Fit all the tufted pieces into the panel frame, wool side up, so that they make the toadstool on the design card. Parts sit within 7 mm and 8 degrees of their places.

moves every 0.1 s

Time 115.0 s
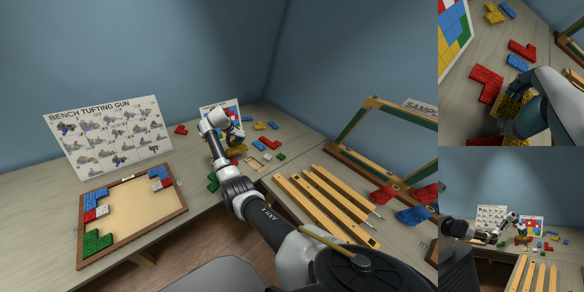C544 R527632391500600500590500543034t515521624i524569625m506570625r490542556l478541551e525608307 E474538

B476560509
B476561509
B475561509
B475560509
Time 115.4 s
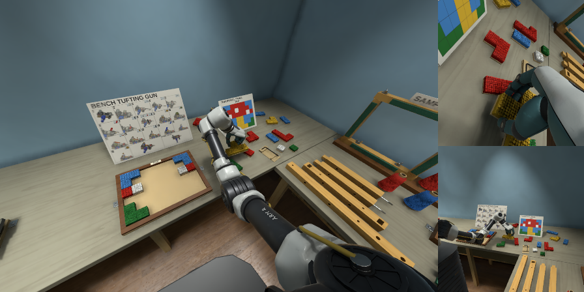C544 R528632391500600499590500543034t515521624i524569625m506570625r490542556l478541551e525608308 E474538

B476559510
B476560510
B476558509
B477557508
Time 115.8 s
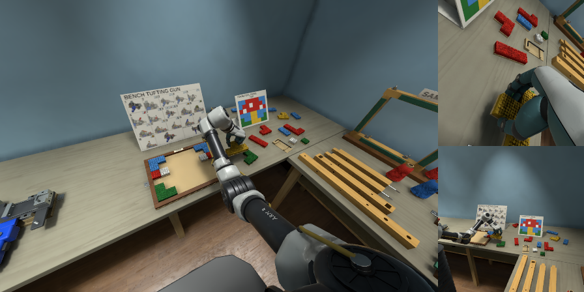C544 R528632391500600499590500543034t515521624i524569625m506570625r490542556l478541551e525608307 E474538

B478555508
B479552508
B480548508
B482546507
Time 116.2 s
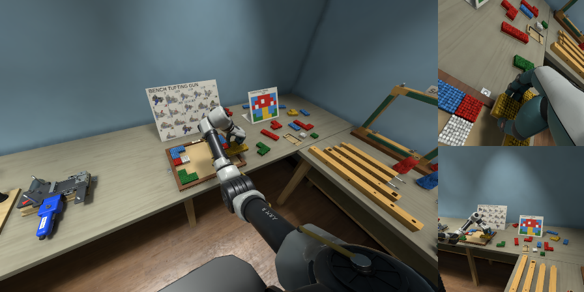C544 R528632391500600499590500543034t515521624i524569625m506570625r490542556l478541551e525608307 E474538

Rt500517496r500501500l500501500 B483542506
B484539506
B486535506
B488532505
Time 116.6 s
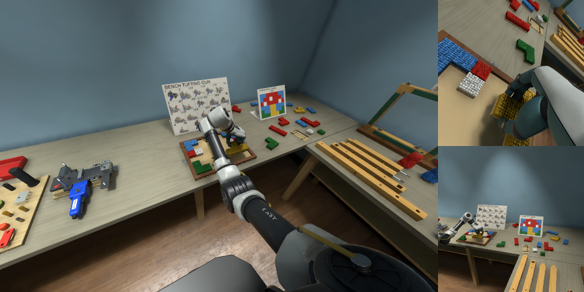C544 R528632391500600500590501543034t514521624i524569625m506570626r490543556l478542551e522608305 E474538

B490526504
B491522503
B493517502
B495512502
